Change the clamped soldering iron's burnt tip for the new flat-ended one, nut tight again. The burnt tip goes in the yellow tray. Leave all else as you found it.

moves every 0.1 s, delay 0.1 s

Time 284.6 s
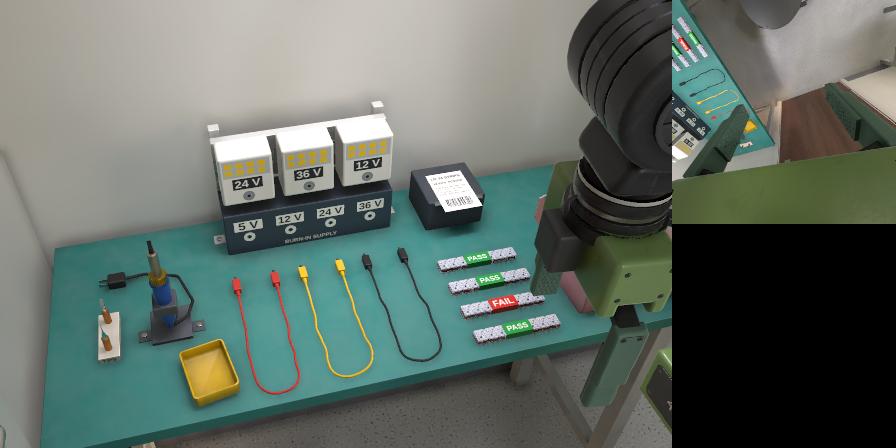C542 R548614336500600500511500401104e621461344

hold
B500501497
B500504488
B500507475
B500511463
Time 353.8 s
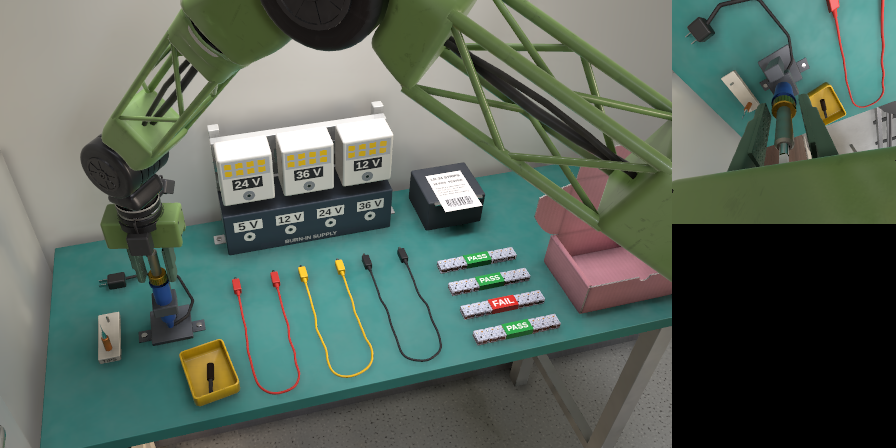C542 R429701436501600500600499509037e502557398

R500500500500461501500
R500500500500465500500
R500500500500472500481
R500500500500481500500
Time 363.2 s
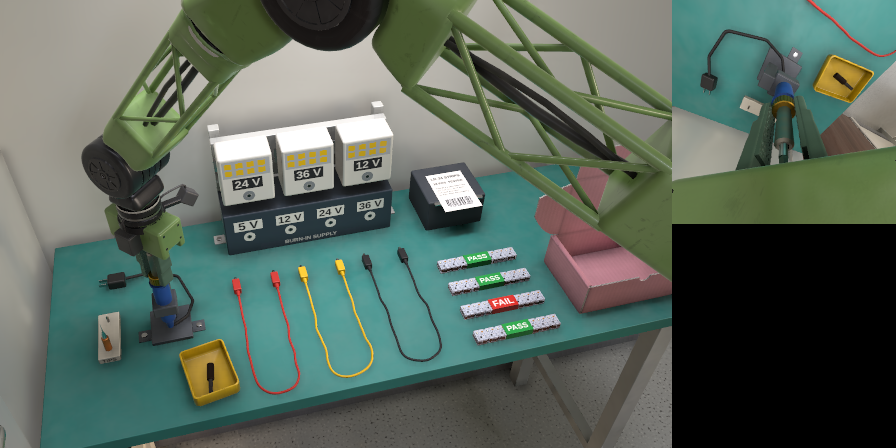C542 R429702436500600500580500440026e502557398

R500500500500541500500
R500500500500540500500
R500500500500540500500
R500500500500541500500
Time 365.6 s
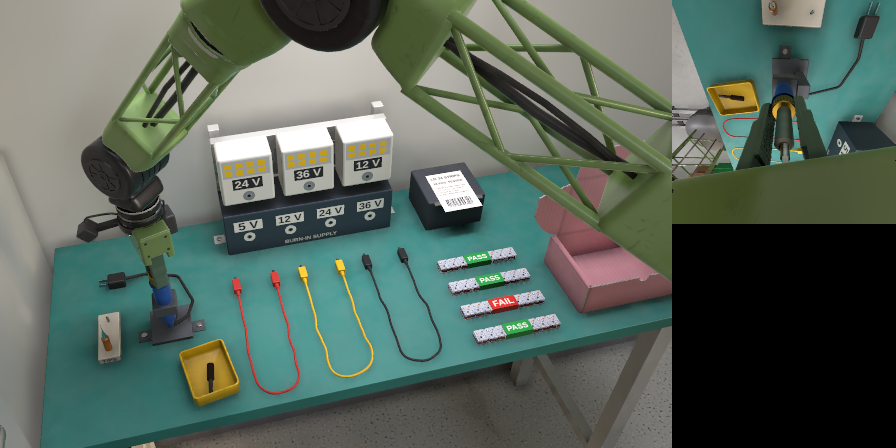C542 R429702436500600500451500587026e502557398

R500500501500471500500
R500500500500463500500
R500500499500460500500
R500500499500459500500
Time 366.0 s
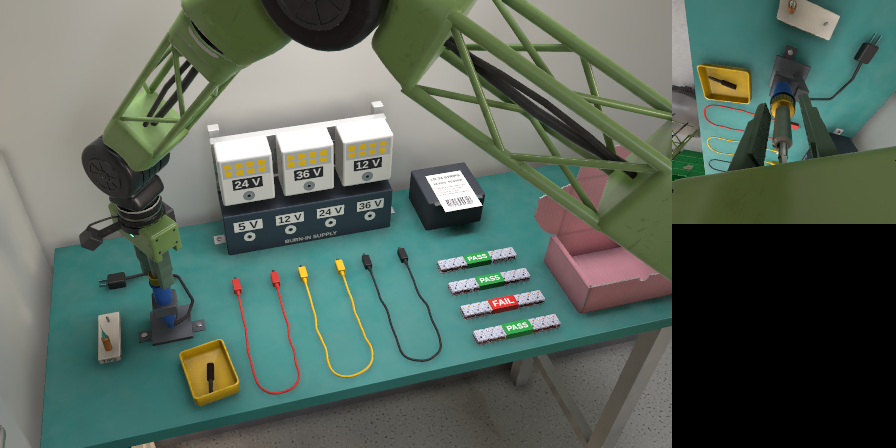C542 R429702436500600500423500564037e502557398

R500500500500459500500
R500500500500460500500
R500500500500460500500
R500500500500460500500
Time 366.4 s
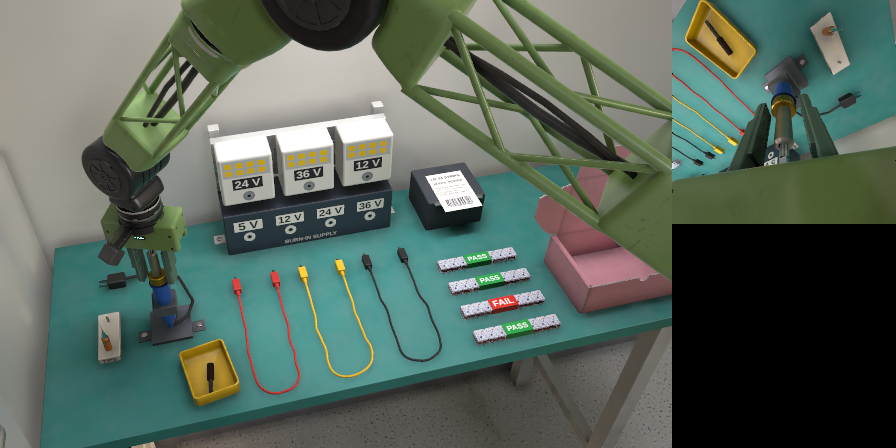C542 R429702436500600500400500506037e502557398

R500500500500460500500
R500500500500459500500
R500500500500459500500
R500500500500460500500
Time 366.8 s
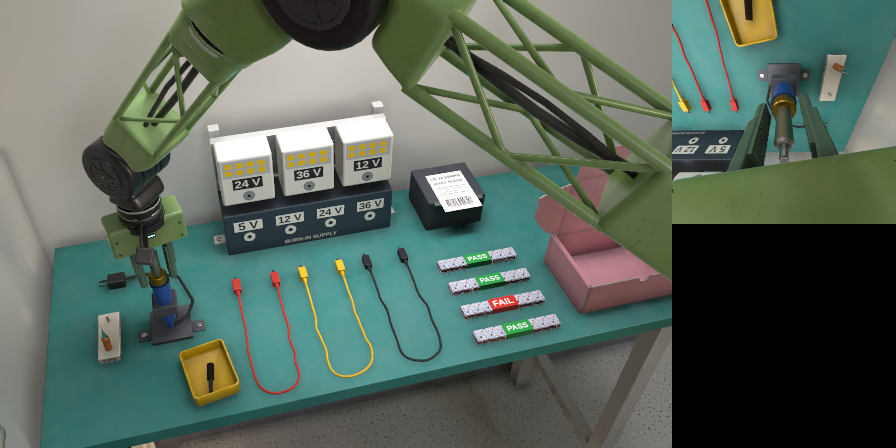C542 R429702436500600500415500447037e502557398

R500500500500460500500
R500500500500459500500
R500500500500459499500
R500500500500460500500
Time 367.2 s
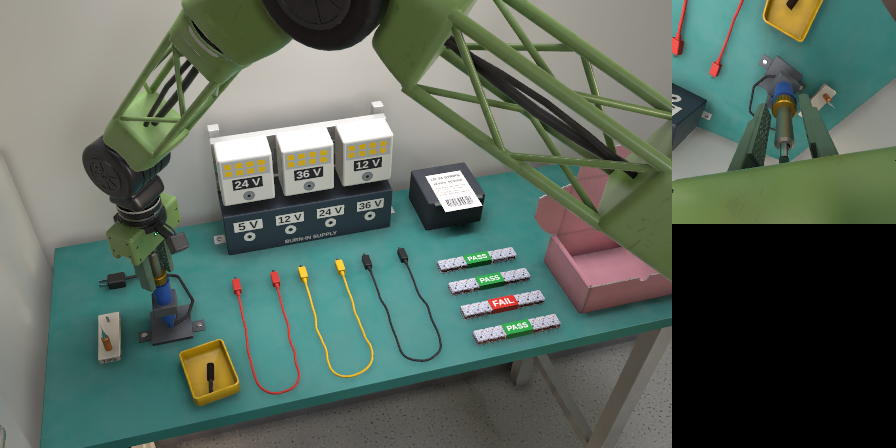C542 R429702436500600500463500407037e502557398

R500500500500460500500
R501499500500460500500
R500500500500459500500
R500500500500459500500
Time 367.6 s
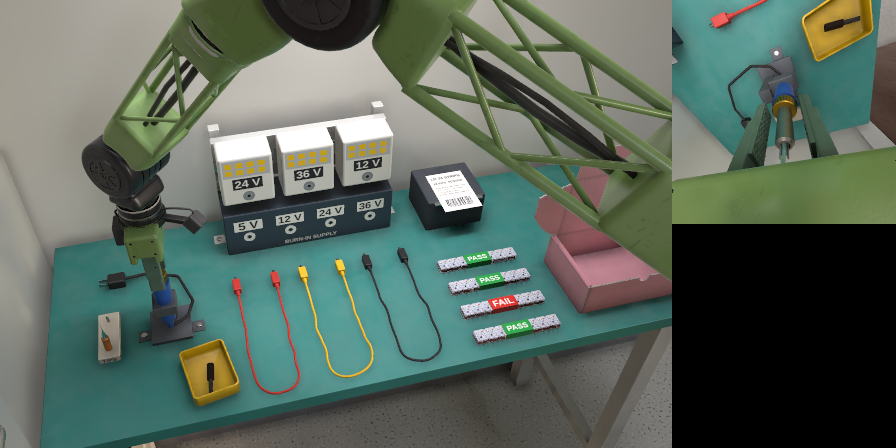C542 R429702436500600500524500403037e502557398

R500500500500460500500
R499500500500460500500
R500500500500460500500
R500500500500460500500
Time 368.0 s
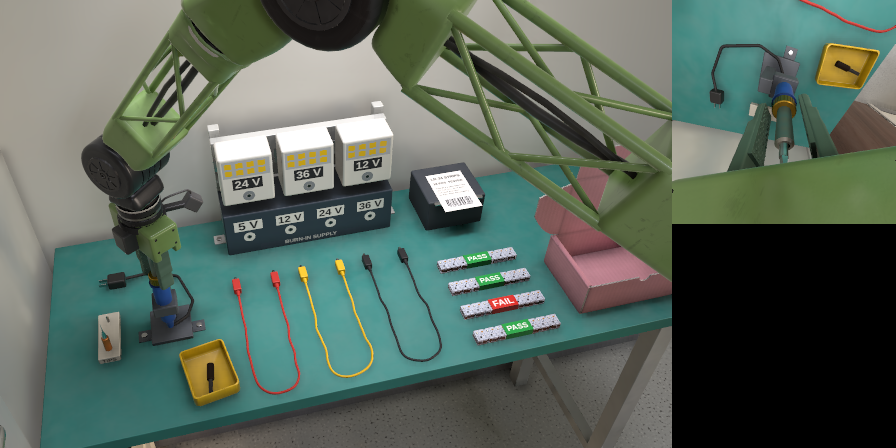C542 R429702436500600500576500435037e502557398

R500500500500459500500
R500500500500459500500
R500500500500460500500
R500500500500460501500
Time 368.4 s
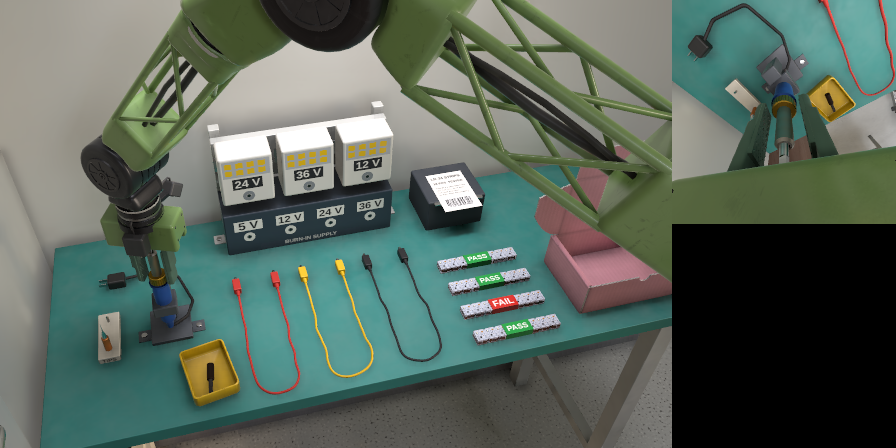C542 R429702436500600500600499492037e502557398

R500500500500460501500
R500500500500463500500
R500500500500467500481
R500500500500475500500
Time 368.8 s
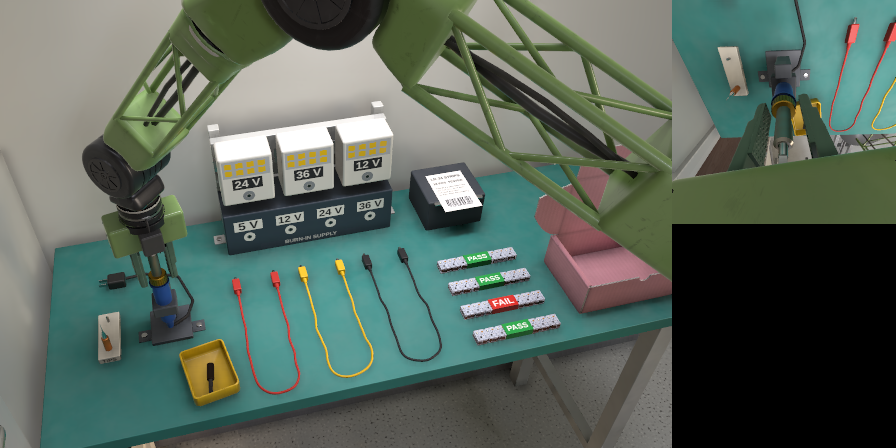C542 R429702436500600500587500550037e502557398

R500500500500484500500
R500500500500492500500
hold
hold
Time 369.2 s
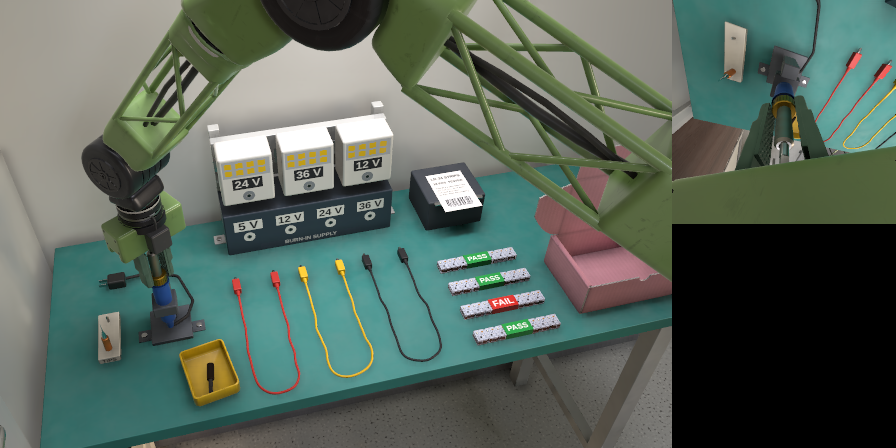C542 R429702436500600500570500571027e502557398

hold
hold
R500500500500514500500
R500500500500528500500
R500500500500535500500
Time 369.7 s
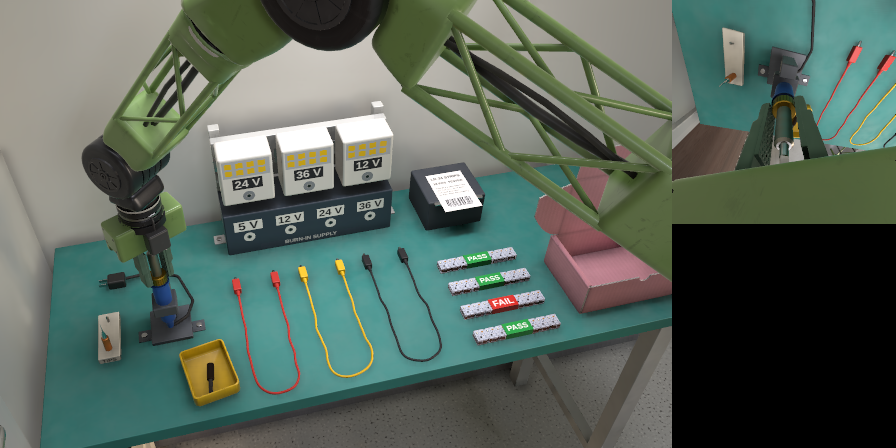C542 R429702436500600500580500560027e502557398

R500500500500539500500
R500500500500540500500
R500500500500540500500
R500500500500541500500
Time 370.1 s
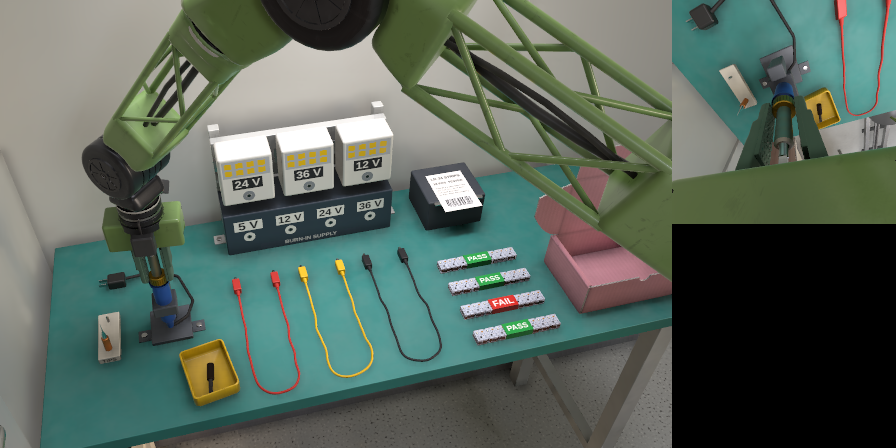C542 R429702436500600500600500506027e502557398

R500500500500541500500
R500500500500540500500
R500500500500540500500
R500500500500541500500
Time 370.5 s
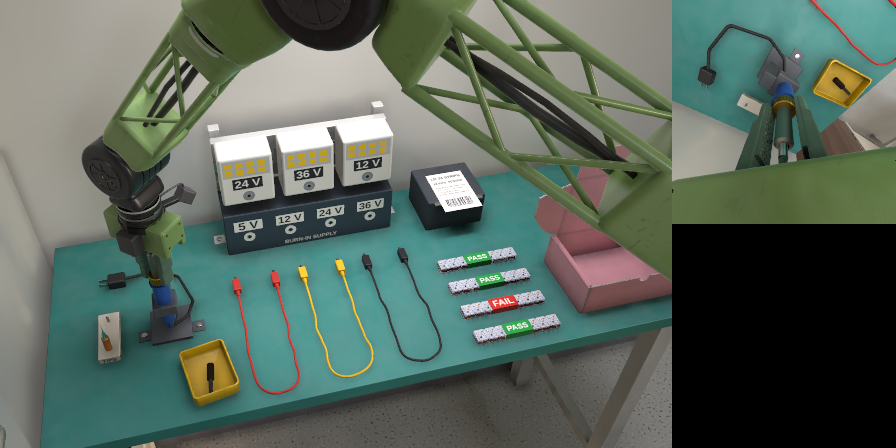C542 R429702436500600500584500446027e502557398

R500500500500541500500
R500500500500541500500
R500500500500541500500
R500500500500540500500
